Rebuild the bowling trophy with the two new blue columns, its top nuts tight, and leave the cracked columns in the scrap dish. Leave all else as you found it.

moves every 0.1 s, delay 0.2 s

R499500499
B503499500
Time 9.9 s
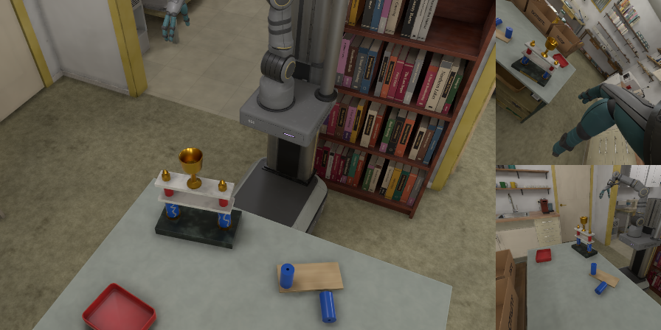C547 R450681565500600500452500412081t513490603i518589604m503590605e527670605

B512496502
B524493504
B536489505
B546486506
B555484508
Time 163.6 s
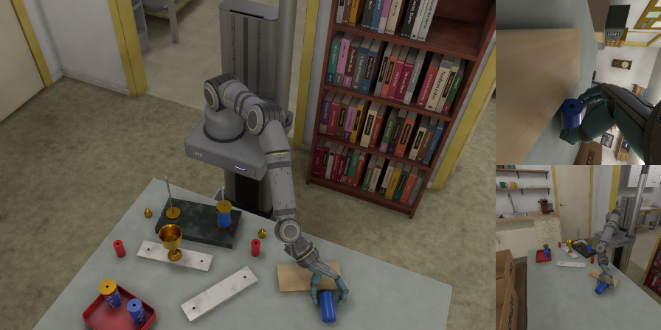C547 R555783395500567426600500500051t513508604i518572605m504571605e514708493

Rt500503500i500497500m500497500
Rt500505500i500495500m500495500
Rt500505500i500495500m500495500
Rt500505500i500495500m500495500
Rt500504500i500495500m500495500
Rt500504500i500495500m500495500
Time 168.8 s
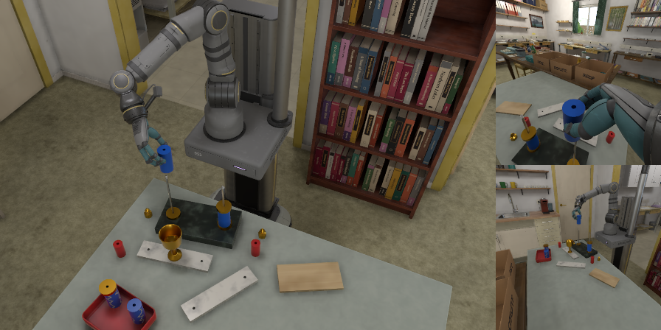C547 R446717467564575484477498403029t512518604i517559605m503560605e476660549

R499507500500500500500
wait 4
R500500499
R500501499
hold
hold
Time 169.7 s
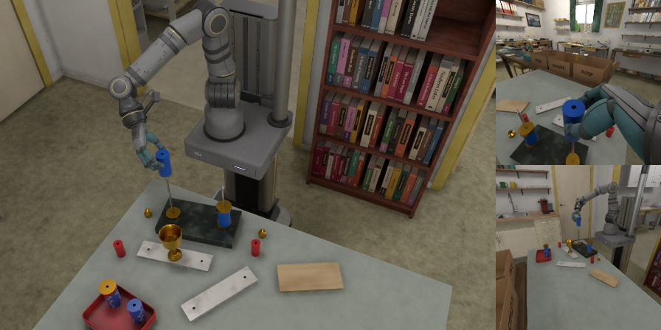C547 R444721467565575484476499403029t512518604i517559605m503560605e476660546

hold
R500502498
R500504498
R500505498
R500504499
R499506499
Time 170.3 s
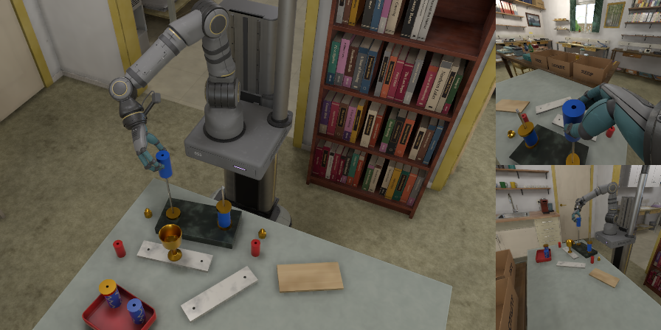C547 R445722467565575484476499403029t512518604i517559605m503560605e476660545

R499507500
R499506500
hold
hold
hold
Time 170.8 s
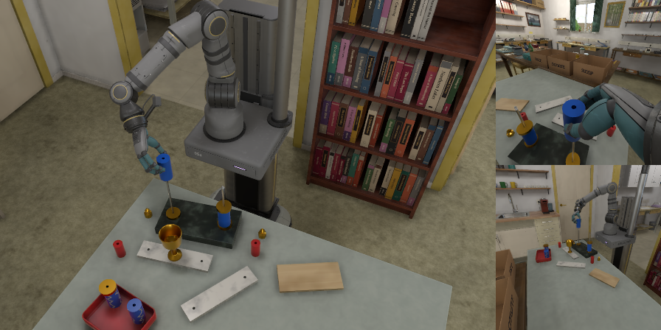C547 R445725467565574484476499403029t512518604i517559605m503560605e475660543

R500501500499500501500
R500502500498500502500t502518495
R500507500
R500511500
R499517499501500499500
R498522499502500498500
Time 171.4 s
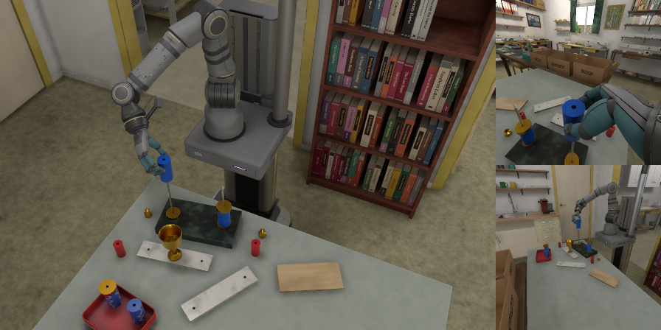C547 R445726467563575482476497403029t512518604i517559605m503560605e475660544

R498531499e499505468
R499538499e499508463
R500543499
R499545499
R499545500
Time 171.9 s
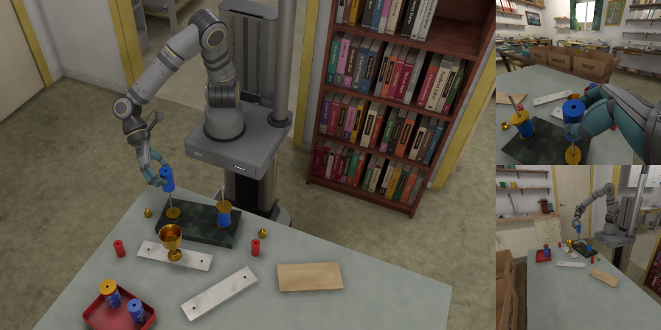C547 R445739466565574484477499403029t512518604i517559605m503560605e475662533

R499545500
R500543500
R500540500
R500531500
R499522501
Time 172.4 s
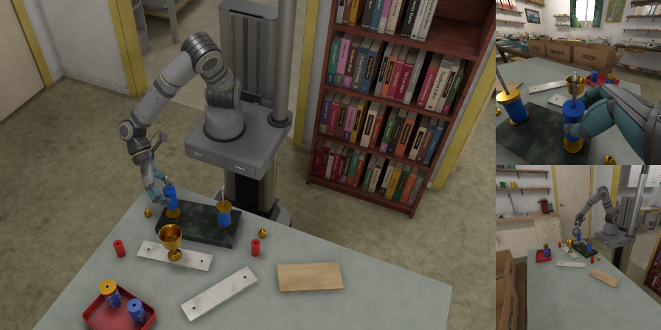C547 R445759466565574484476499403029t512518604i517559605m503560605e471669516

R499511501
R500505500
hold
R500500500
hold
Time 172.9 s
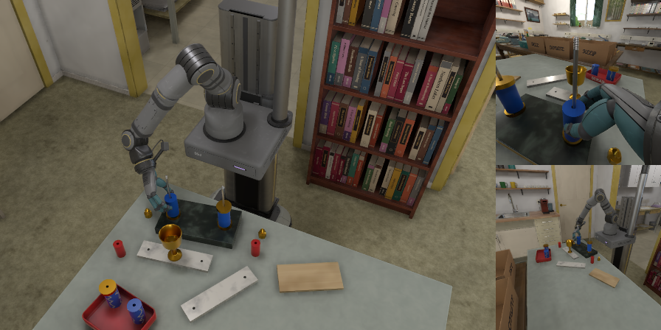C547 R445766466565574483476499403029t513518604i517559605m503560605e468674510

Rt501514497i500491498m500495498
Rt500505499i500497499m500498499
Rt500499500i500501500m500501500
Rt500499500i500501500m500501500
R500498499t500498500i500502500m500502500
R500490500t500498500i500502500m500503500
R499479500t500495500i500506500m500506500
R499463500t500490500i500511500m500511500e513482524
R499450500t500490500i500511500m500510500
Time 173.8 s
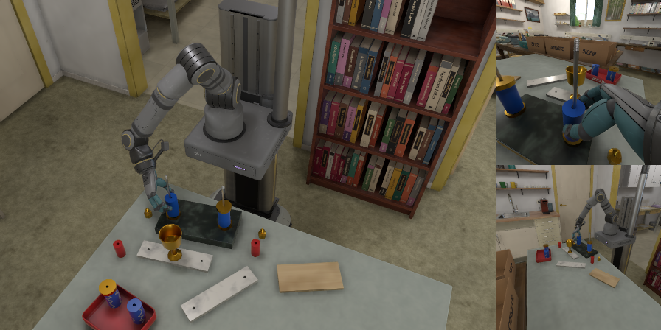C547 R445765466565575484476499403034t512515604i518562605m503562605e468674511

R500440500
R500436500
R499438499
R498445497501501500500
R495460490501502501500
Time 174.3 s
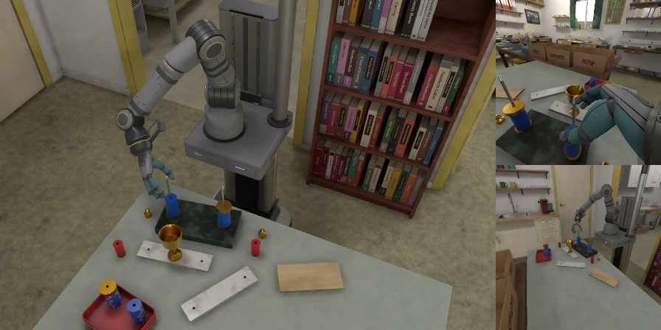C547 R445744466564575483476499403056t512505604i518574605m503573605e474664527

R491476481501504502500
R486495468502506504500
R481509458503509505500
R478518450504511507500
R476522446504512507500e503518448
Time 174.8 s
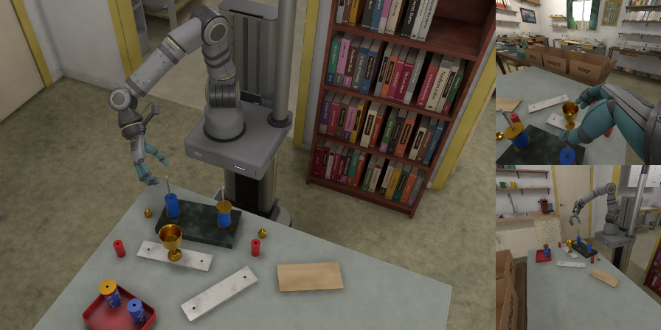C547 R442728461562577482472500404057t512505604i518574605m503574605e476661536

R475523444504512508500
R475524443504512508500
R475524443504513509500
R474524443504513509500
R475523443504513508500
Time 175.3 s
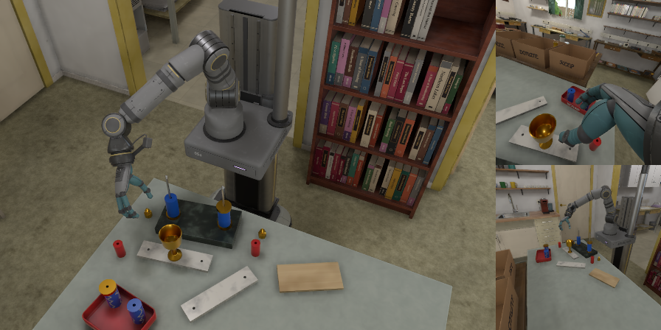C547 R431737437550584479457503410057t512505604i518574605m503574605e476669514

R474523443504513508500e495543459
R474523443504513508500e493549461
R475524445503512509500e490554465
R479528453502510508500
R484531463502508506500
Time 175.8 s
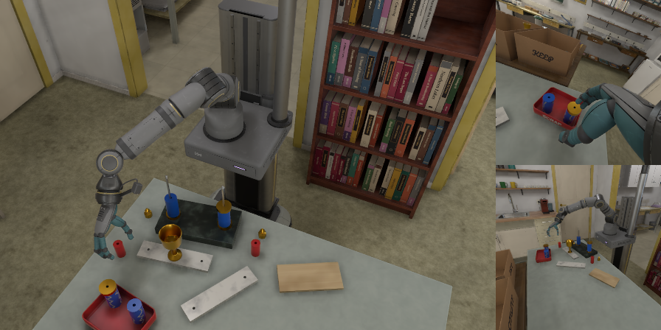C547 R420747412535591477440503420057t512505604i518574605m503574605e474686496

R490530477501506503500
R494526488
R497516496
hold
hold
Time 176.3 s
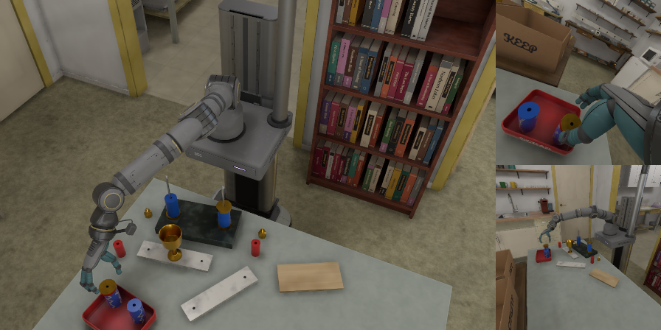C547 R413759397525594477431501427057t512505604i518574605m503574605e468705487

hold
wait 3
R499499502
hold
hold
hold
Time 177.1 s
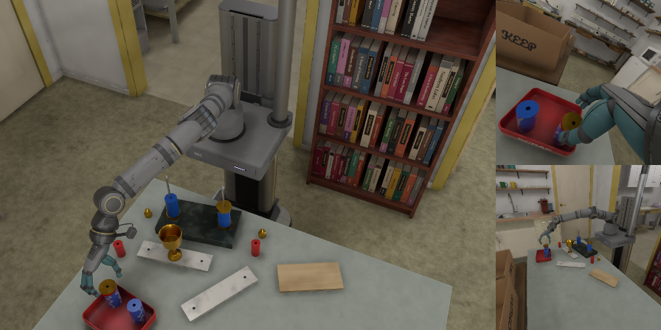C547 R413761397525594476431500428057t512505604i518574605m503574605e468706487

R498506501500500501500
R496512502
R496516502
R497516502
R498511501
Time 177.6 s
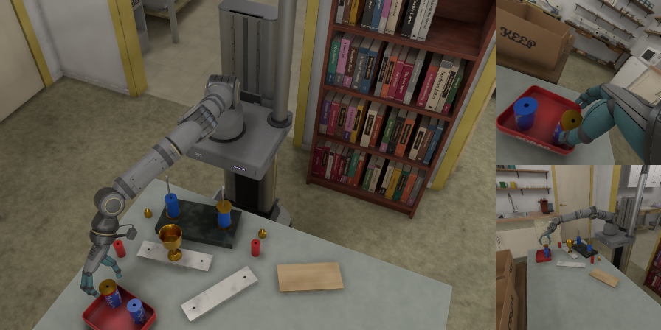C547 R412764398524594476431500428057t512505604i518574605m503574605e468706487

hold
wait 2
Rt500504500i500497500m501497500
Rt500506500i500494500m501495500
Rt500506500
Rt500505500i500495500m500495500
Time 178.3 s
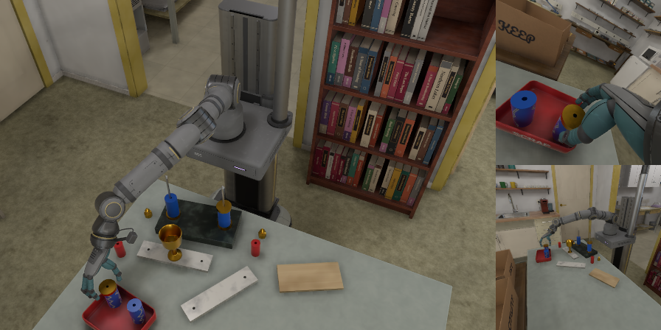C547 R411767398524594476431500428056t512505604i518574605m503573605e467708487

Rt500505500i500495500m500495500
Rt500504500i500495500m500495500
Rt500504500i500495500m500495500
Rt500499500i501500500m500495500
Rt500503500i500499500m499500500
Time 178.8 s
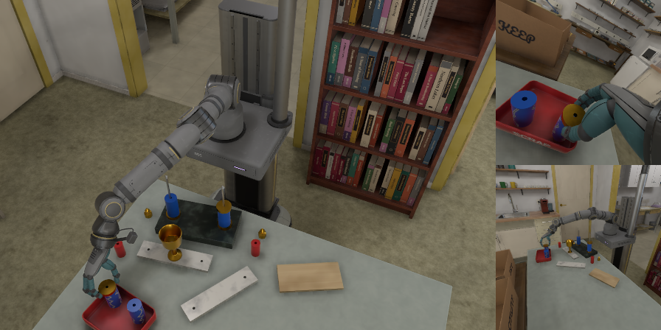C547 R411767398524594476431500428040t513512604i518565605m504566605e467708487

Rt501508499i500497499m500500499
Rt501512498i499494499m500499499
Rt500508499i500496499
Ri500495500m500496500
R500499500
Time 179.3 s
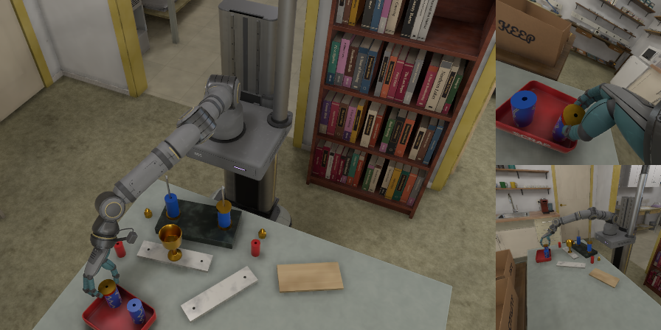C547 R411767398524594476431500428038t513514604i518564605m503565605e467708487

R500498500
R500491500t500507499
R500482502
R500472508500498500500
R500466516500497500500t501508499i499495499
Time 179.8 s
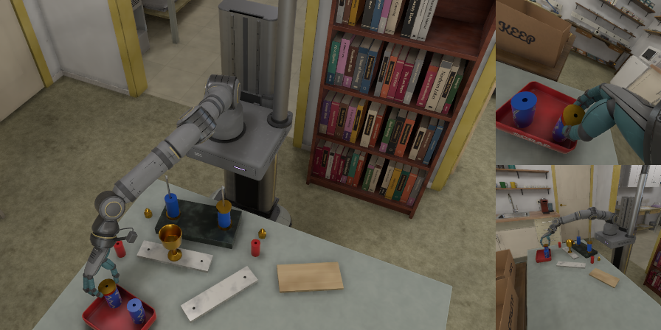C547 R411766398525594476431500428037t512514604i518564605m503564606e467708487

R501467531500494500500t501509499e512464512
R503471543500492500500i500494499
R504476553501490500500t501510499i500494499m500496499
R505479557501489500500t501511499i500493499
R507479559501489500500
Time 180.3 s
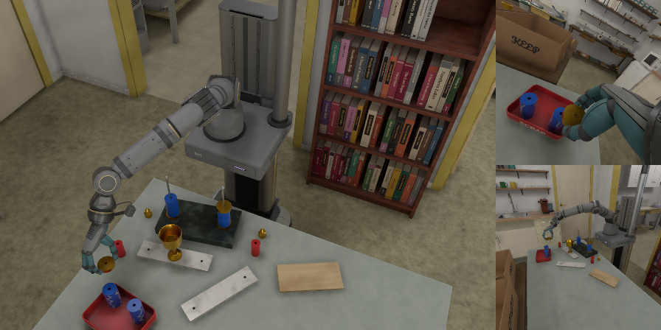C547 R412753409526594478437499423037t513514604i518563605m503564606e471695491

R511479558501489500500
R517478557501488500500e511463537
R521478555501488500500
R527478552501488500500
R531478549501488500500
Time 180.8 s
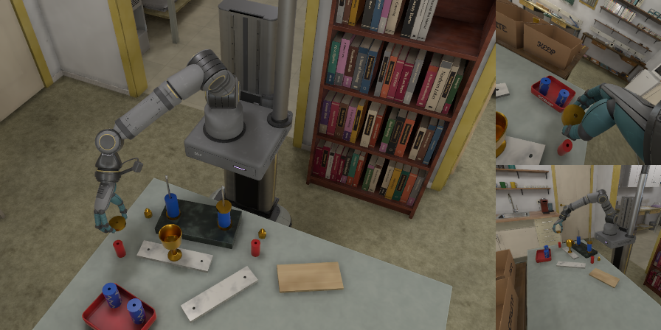C547 R417743434528594483450499413037t513514605i518563605m503564605e475676506

R536478546501488500500
R540478543501488500500
R541480541501489499500
R539482538501490499500
R532485531501491500500
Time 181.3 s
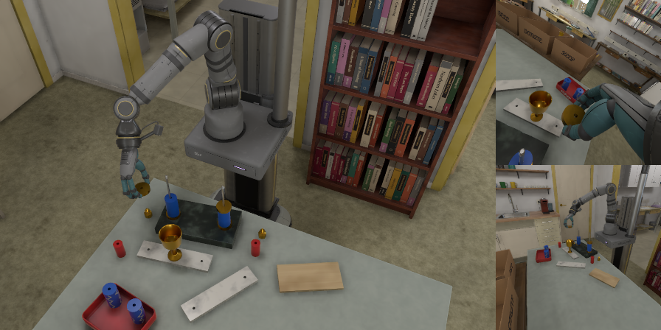C547 R433734455530595488466499406037t513514605i518563605m503564605e478662531

R524490522501493501500
R514499513
R507508506
R502509502500499499500
hold
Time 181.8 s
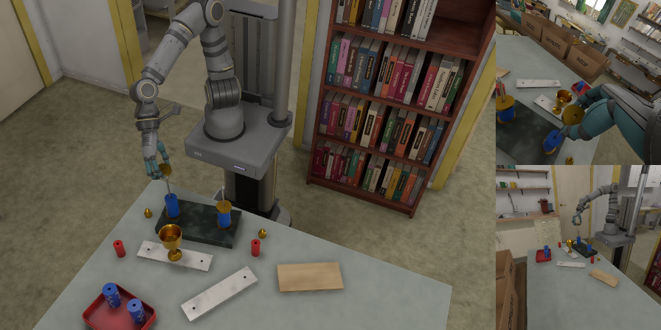C547 R445730467531595492476500403037t513514605i518563605m503564605e472662559

hold
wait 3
R499500499
R499500498
hold
Rt500511498m501496499
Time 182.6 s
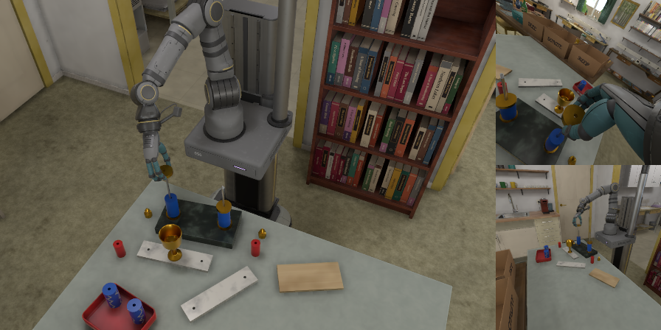C547 R445732467532595492477500403037t513514605i518563605m503564605e472662559

hold
hold
R500502500500500501500
R500505500499500501500
R500507500
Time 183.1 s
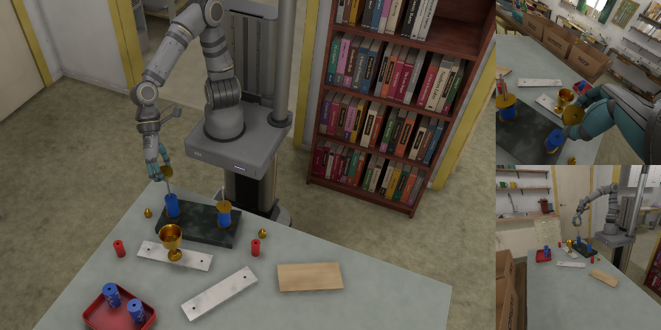C547 R445732466532595492477500403037t512514604i518563605m504564605e472662558

R500507500
R500507500
R500506500
R499504499
R499502499
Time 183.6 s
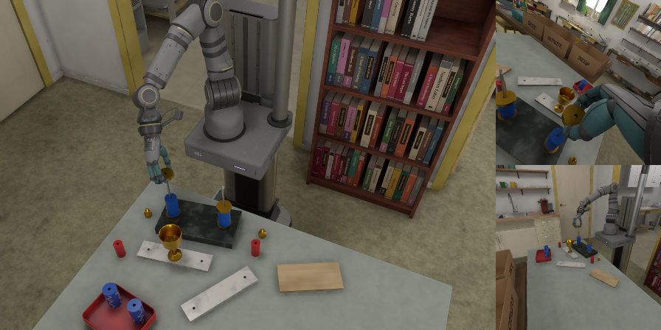C547 R445735467531595491477499403037t512514604i518563605m504564605e472662558

hold
hold
R500502500
R500505500
R500512500
R499520500
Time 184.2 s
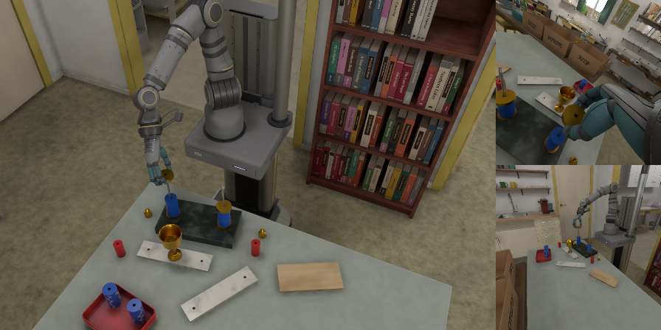C547 R445736467531595491477499403037t512514604i518563605m504564605e471661558

R499530500
R500536500e499499474
R499534499e503499471
R499528499e498500478
R498523499t502511499i499493499e486503492
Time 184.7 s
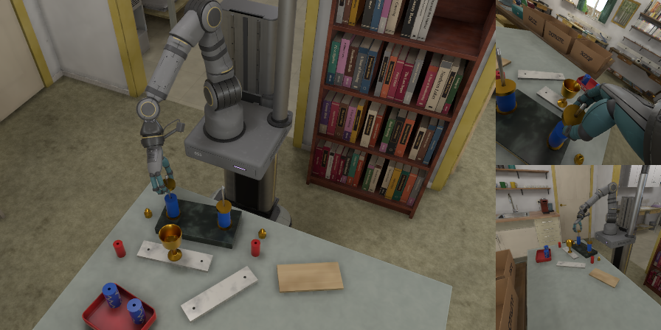C547 R445747467531595492477499403037t512514604i518563605m504564605e471661552

R499522500e473506503
R499520501e471507507
R499515500
R499508500
hold
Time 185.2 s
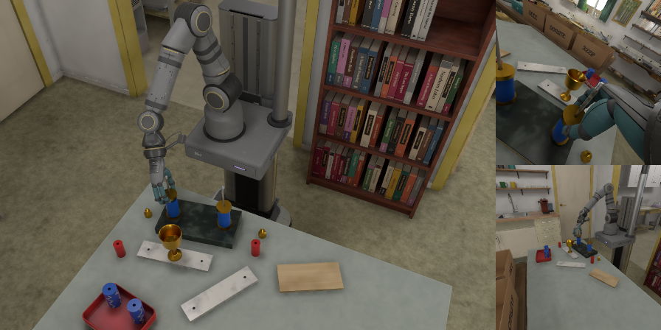C547 R445757467531595491477499403037t513514605i518563605m504564605e464663548

hold
hold
R500501499t500506499i500496499m500497499
Rt500501500i500499500m500499500
Rt500499500i500501500m500501500
R500498500t500499500i500502500m500502500
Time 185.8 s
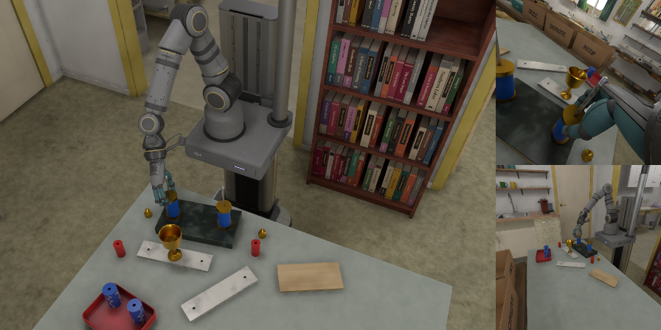C547 R445759467531595491477499403037t513514605i518563605m504564605e461664548

R500490500t500498500i500502500m500503500
R499481500t500497500i500503500m500503500
R500477500t500493500i500507500m500507500e541491487
R501476500501500499500t500488500i500513500m500512500e519496505
R500475500501500500500t500489500i500512500m500511500e502500521
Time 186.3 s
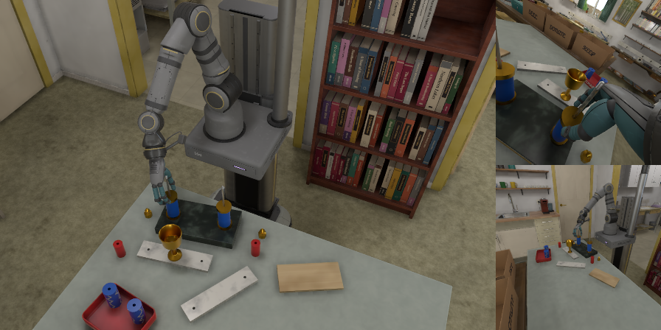C547 R445756467531595491477499403043t513511605i518566605m504567605e465662548

R498470500e494501530
R498462500499500501500e502501528
R500454499
R501458498
R502469496500499500500
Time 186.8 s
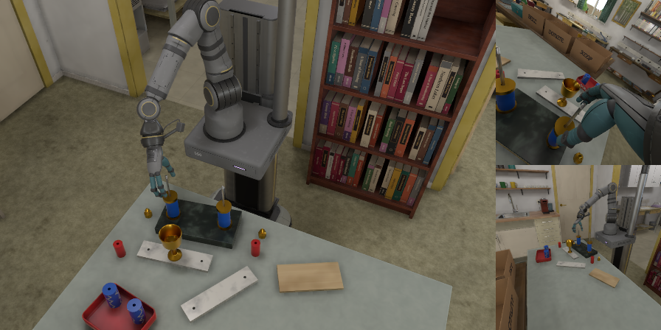C547 R445744467530595492477499403068t513499605i518579605m504579605e470661554

R507489488500496501500
R512506479499492503500
R519520468499488504500
R524529460499486505500
R527532455499484507500
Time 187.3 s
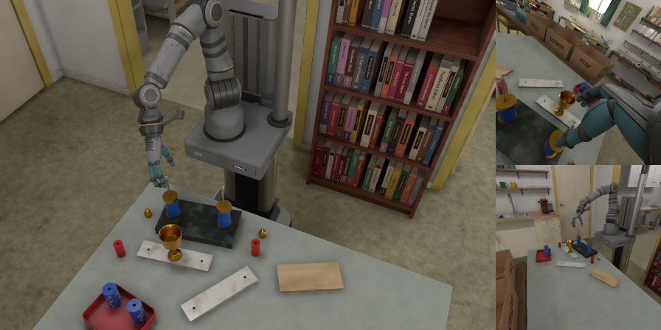C547 R447733463529595493481498402068t513499605i518580605m504579605e472661556

R528533453499484508500
R527534453498483508500
R527535453498483506500
R528536454498483506500
R529535454499484506500
